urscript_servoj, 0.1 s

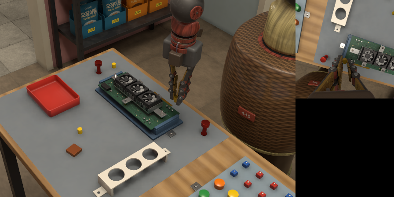R joints 18 -3 42 114 -2 27 -31, 398 -120 120, 0 -2 -100, 26 -97 1, 12. Torso joints 265. Camera 1139 458 885, -56 -52 -64, -70 71 3
servoj([0.3069, -0.0563, 0.7315, 1.9953, -0.0350, 0.4681, -0.5350])
rq_move(231)
set_torso([0.265])

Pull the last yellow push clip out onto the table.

servoj([0.1834, -0.0099, 0.7639, 1.9721, -0.0043, 0.4121, -0.4388])
rq_move(254)
